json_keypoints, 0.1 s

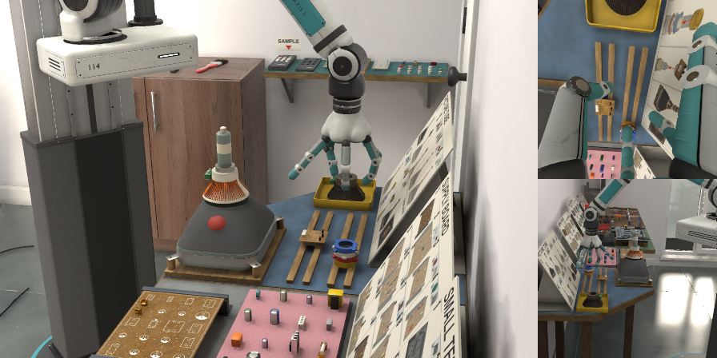R 559 343 137, 0 1 -100, 99 -10 0, 72, tips 0 -44 147, 113 -37 129, 26 35 146, -26 36 147, -113 -37 129. Base. Camera 1675 -618 710, -77 52 -37, 57 82 -2
{"arm": {"points": [559.5, 342.4, 256.7, 513.6, 347.9, 136.8, 605.0, 338.6, 136.5], "thumb": [0.0, -44.2, 146.7], "index": [112.7, -36.8, 129.3], "middle": [26.0, 35.1, 146.5], "ring": [-25.7, 35.6, 146.8], "little": [-112.6, -36.9, 129.3]}, "base": [0.0, 0.0, 0.000]}

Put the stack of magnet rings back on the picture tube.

{"arm": {"points": [597.7, 310.3, 257.4, 551.7, 310.0, 137.5, 643.2, 309.9, 137.3], "thumb": [0.0, -44.3, 146.7], "index": [112.6, -36.9, 129.4], "middle": [26.1, 35.1, 146.4], "ring": [-25.7, 35.7, 146.7], "little": [-113.4, -36.9, 128.8]}}
